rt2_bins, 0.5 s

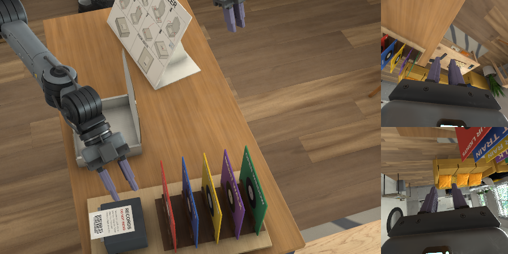R 667 -313 314, 76 -6 -64, 9 100 0, 36. L 428 226 341, 34 0 -94, 0 100 0, 23. Base. Camera 1126 -492 1181, -47 37 -80, 62 79 1

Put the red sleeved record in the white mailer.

0 128 128 128 128 128 128 158 128 128 128 128 128 128 192 155 228 102
